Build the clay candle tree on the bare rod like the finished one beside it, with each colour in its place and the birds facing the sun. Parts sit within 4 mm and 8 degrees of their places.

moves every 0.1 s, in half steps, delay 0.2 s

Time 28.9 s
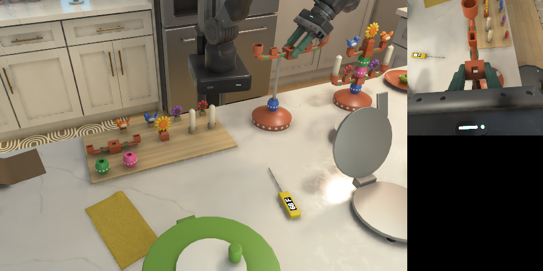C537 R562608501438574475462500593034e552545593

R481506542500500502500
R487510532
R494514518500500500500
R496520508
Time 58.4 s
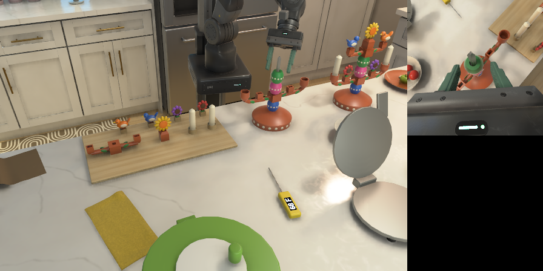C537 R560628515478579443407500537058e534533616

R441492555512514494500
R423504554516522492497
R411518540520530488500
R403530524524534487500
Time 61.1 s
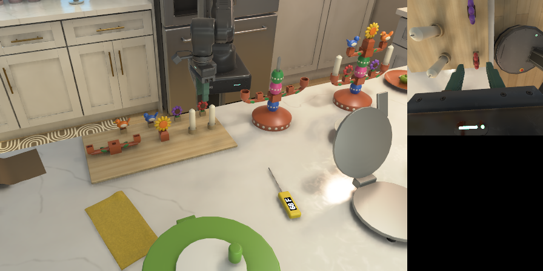C537 R498655515500600500462500593042e516541588

R500544506
R500552504
R500544504
R502524502
R502506502
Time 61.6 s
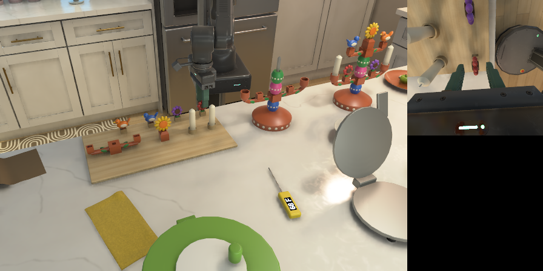C537 R498664516500600500462500593032e516544582

hold
R500498502500500500470
hold
hold
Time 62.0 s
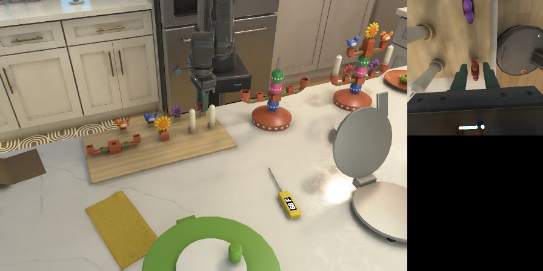C537 R498666516500600500462500593020e516545582

hold
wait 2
R500480502
R500464502
R504462504
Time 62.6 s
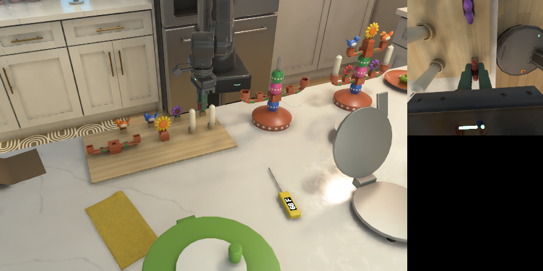C537 R498665516500600500462500593011e516544582

R510466502
R528458503
R548448503
R564438507
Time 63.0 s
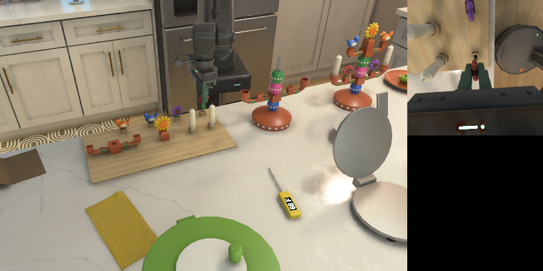C537 R501657516500600500462500593011e517541588

R574434508
R582436508
R586442506
R588452496
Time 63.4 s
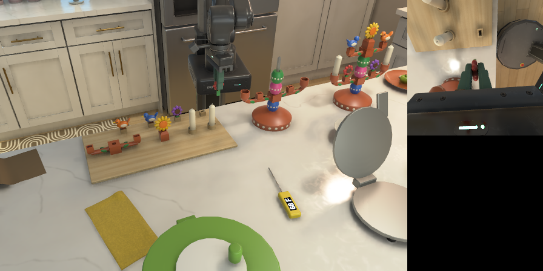C537 R516643517500600500462500593011e523537597

R590462482
R589478466
R583490456
R563498457500500498500
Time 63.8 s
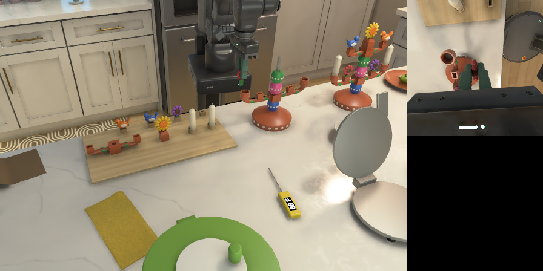C537 R536635513500600500462500593011e529538597

R541500469
R518500484
R504498498
hold
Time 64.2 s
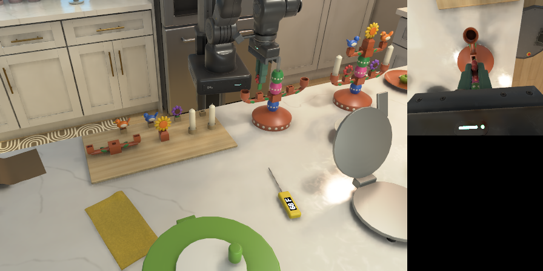C537 R546635506500600500462500593011e534541591

hold
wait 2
R498498502
R496500502
hold
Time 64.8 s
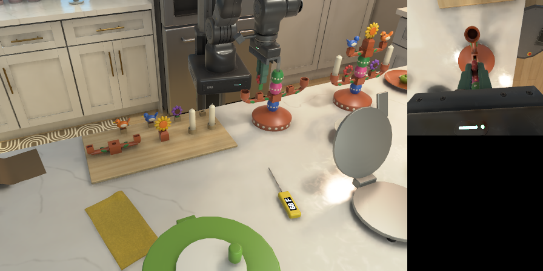C537 R546635506500600500462500593011e534541591

hold
hold
R500506500
R500516500
R500520502
